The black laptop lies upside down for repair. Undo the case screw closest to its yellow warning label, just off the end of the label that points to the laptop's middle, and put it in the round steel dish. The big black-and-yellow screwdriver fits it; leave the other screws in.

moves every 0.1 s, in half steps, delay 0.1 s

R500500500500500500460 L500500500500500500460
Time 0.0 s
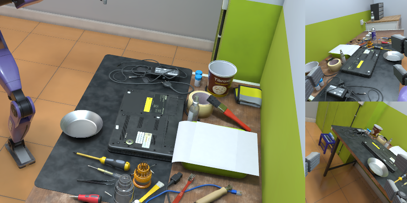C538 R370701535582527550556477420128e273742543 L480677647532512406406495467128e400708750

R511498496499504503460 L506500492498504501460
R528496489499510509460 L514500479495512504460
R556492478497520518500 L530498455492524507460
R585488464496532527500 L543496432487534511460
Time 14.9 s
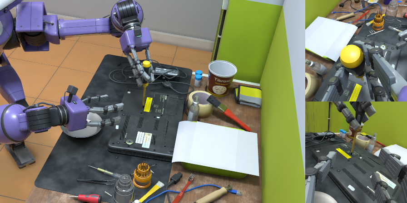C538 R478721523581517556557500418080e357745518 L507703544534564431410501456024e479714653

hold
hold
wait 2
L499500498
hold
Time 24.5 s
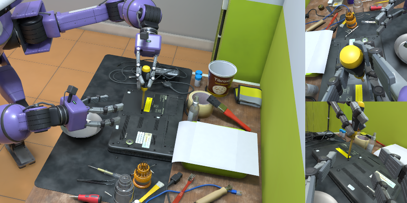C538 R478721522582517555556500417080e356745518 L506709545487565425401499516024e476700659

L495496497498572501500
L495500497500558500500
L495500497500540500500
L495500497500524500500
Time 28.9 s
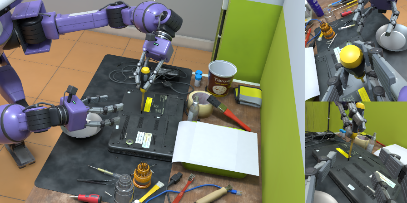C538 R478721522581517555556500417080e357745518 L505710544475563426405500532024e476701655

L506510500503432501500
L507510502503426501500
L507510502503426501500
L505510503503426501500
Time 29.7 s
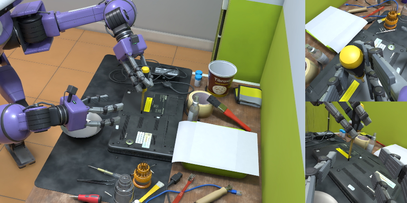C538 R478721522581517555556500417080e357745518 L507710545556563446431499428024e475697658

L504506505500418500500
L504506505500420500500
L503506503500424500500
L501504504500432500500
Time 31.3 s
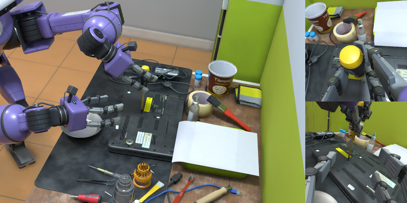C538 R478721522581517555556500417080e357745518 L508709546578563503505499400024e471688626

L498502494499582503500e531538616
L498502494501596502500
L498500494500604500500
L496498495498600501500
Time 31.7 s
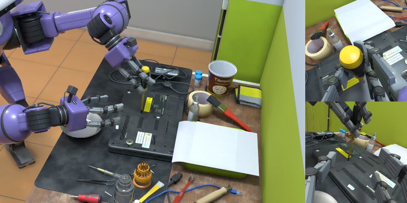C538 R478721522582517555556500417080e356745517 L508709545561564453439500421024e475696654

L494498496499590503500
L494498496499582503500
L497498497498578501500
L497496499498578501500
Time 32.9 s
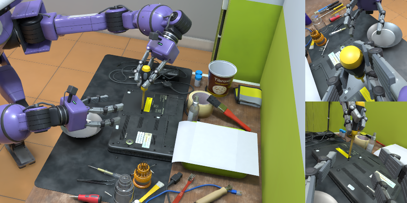C538 R478721522582517555556500417080e356744518 L505709545452563439421499561024e476700636

L497506497
L500508500
L501508502
hold
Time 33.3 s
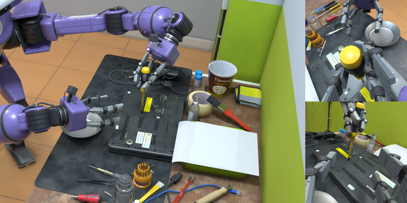C538 R478721522582517555556500417080e356744518 L504710544452563439421500561024e476700636

hold
L499506498501496502500
L499504498500492500500
L502504499500482500500
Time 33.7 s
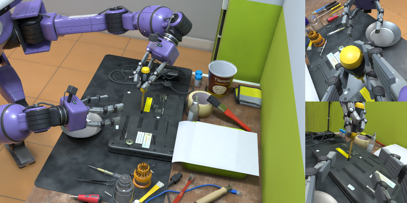C538 R478721522581517555556500417080e356744518 L504710544454563437419500559024e477700638

L504506499501470502500
L504506499502460499500
L504506499502452499500
L506506500503440501500
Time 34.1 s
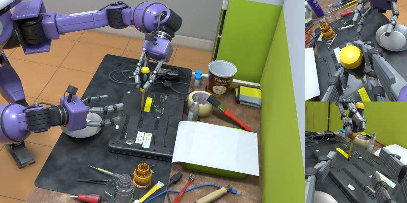C538 R478721522581517555556500417080e356744518 L505710544475563427406500533024e477701655

L506506500503430501500
L507506502503426501500
L507508502503426501500
L507508502501426502500
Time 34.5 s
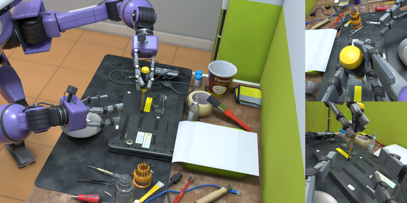C538 R478721522581517556556500417080e357744518 L506710544512563423401500485024e475700666

L505508503501424502500
L505508503503424501500e506486452
L507506502503422501500e507482431
L508506504501418502500
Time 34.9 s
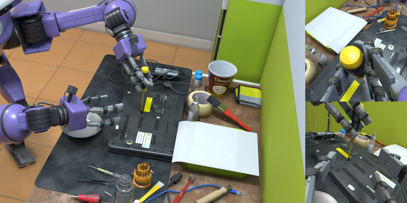C538 R478721522581517555556500417080e357745518 L507710545551563442425500434024e475699662

L506506504500418500500
L504506505500422500500e494480389
L504506505500424500500
L502506506500432500500
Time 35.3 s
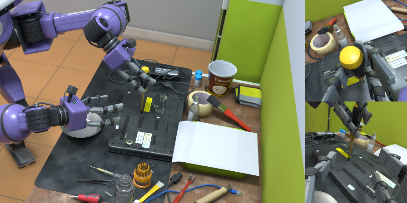C538 R478721522582517555556500417080e357745517 L508710546576564486483499401024e474694635

L501506504500442500500
L499506504500452500500
L499506503502462499500e478480450
L501506502502474499500e480472471
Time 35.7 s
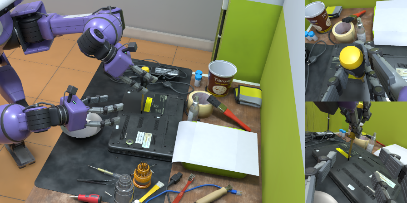C538 R478721522582517555556500417080e357745517 L508710547576563513517499401024e471693621

L501504502500484500500
L503500501e491484492
L502492499
L500492500500506500500
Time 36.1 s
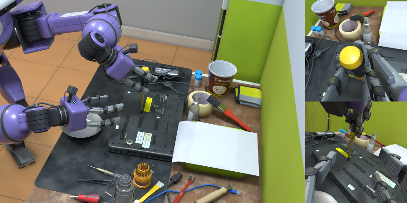C538 R478721522581517555556500417080e357745518 L508709547575563520527499404024e467687617

L500494500500514500500
L502498499500530500500
L501500496500546500500
L501500496500564500500
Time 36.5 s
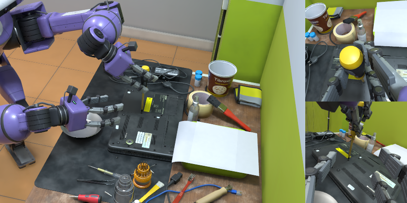C538 R478721522581517555556500417080e357745518 L508709546578563503504500400024e471688626

L500502494499582503500e531538616
L498502494499596503500
L498500494500604500500
L494498494498600501500
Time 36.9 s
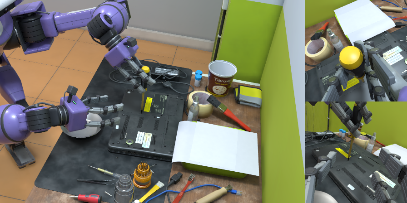C538 R478721522582517555556500417080e356745517 L508709545561564453439501421024e475696654

L494496496499588503500
L495498497499582503500
L495498497498580501500
L497496499498578501500
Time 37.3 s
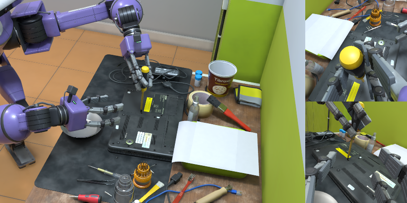C538 R478721522582517555556500417080e357745518 L506709544520564426403500474024e474700666

L497498499498578501500
L495500497498582501500
L495498497498582501500
L493498498500570500500
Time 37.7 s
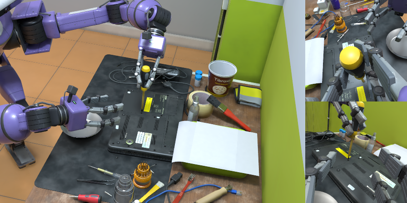C538 R478721522582517555556500417080e356745517 L505709544473563427406500535024e477701653

L494500500500554500500e499490399
L496500499500536500500
L496500499500522500500
L497504499
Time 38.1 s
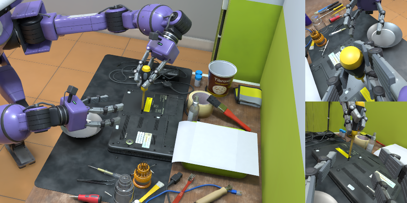C538 R478721522582517555556500417080e357745518 L505709544453563438420500560024e476700638

L499506498
L500508500
L500508500
L500506500
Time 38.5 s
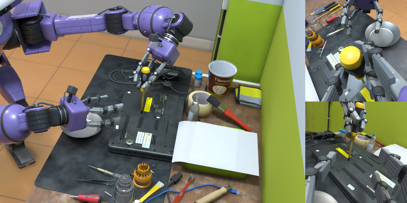C538 R478721522582517555556500417080e356745517 L504710544452563439421500562024e476700636

hold
hold
hold
L499506498502496499500
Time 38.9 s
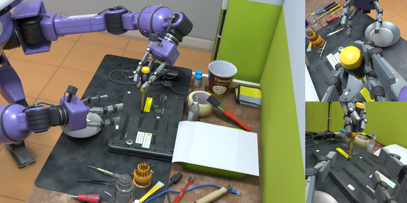C538 R478721522582517555556500417080e357745518 L504710544452563439421500562024e476700636

L499506498502490499500
L502506499503480501500
L504506499501472502500
L506506498500460500500
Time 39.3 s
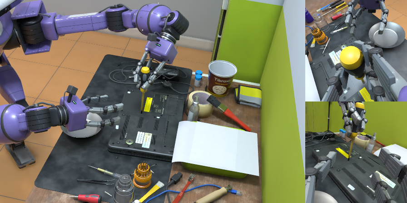C538 R478721522581517555556500417080e357745518 L504710544459563434415500553024e477700642

L506506498503450501500
L506506500503440501500
L506506500503432501500
L507508502502426499500
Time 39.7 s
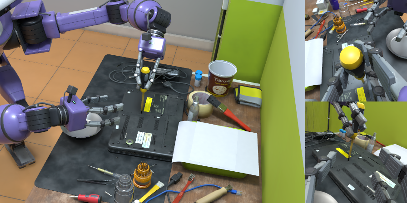C538 R478721522581517555556500417080e357745518 L505710544489563423401500514024e476701659

L507508502503424501500
L507508502501426502500
L507508502501426502500
L507508502501422502500e506488454
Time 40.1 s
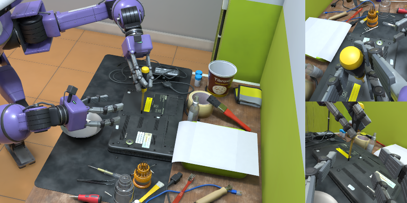C538 R478721522581517556556500417080e357745518 L507710544532563429409500458024e474700666

L508508504501420502500e507482431
L506506504501420502500e505480412
L506506504501420502500
L504506505500420500500
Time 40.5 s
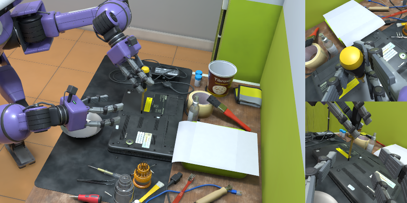C538 R478721522581517555556500417080e357744518 L508710545566563460449499414024e476697653

L502506506502424499500
L502506506502432499500e480482399
L501506504500442500500
L499506504500452500500
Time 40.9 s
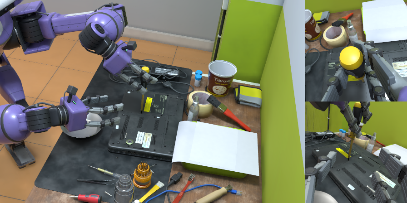C538 R478721522582517555556500417080e357745518 L508710546577564500500500400024e473693629

L501506502500462500500e480486450
L501506502500476500500e482476470
L501504502500486500500
L501500502500492500500e493488490
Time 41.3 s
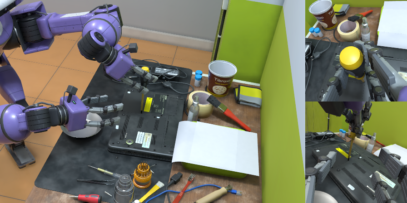C538 R478721522582517555556500417080e357745517 L508710547575563518524499403024e469689618

L502492499e494490496
L502492499500506500500e500492506
L500494500500514500500
L499498498500530500500
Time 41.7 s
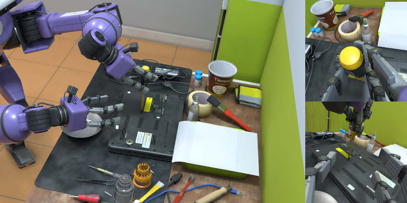C538 R478721522581517555556500417080e357744518 L508709547575564518523500403024e468687617

L501500496500546500500
L503500495498564501500
L500502494499582503500e531538616
L498502492501596502500
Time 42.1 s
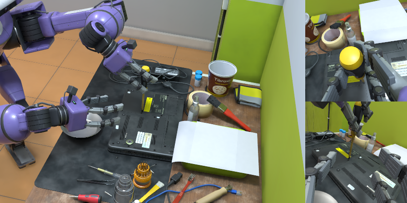C538 R478721522582517555556500417080e357744518 L508709546576563486482500402024e472689632

L498500492500604500500
L494496496498600501500
L493496498499592503500
L494498496499586503500
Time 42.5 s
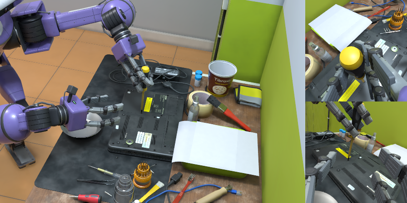C538 R478721522582517555556500417080e356745518 L507709544541564435415500447024e475698663

L495498497498580501500
L496496499498578501500
L496498499498580501500
L495500497499582503500
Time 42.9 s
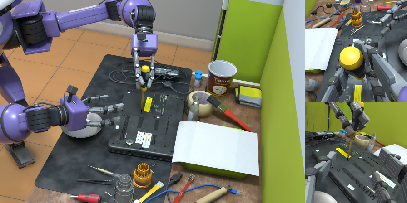C538 R478721522582517555556500417080e356745518 L506709544496564423400500506024e475700663

L495500497499580503500
L493498498498570501500
L493500498500552500500
L496500499500534500500
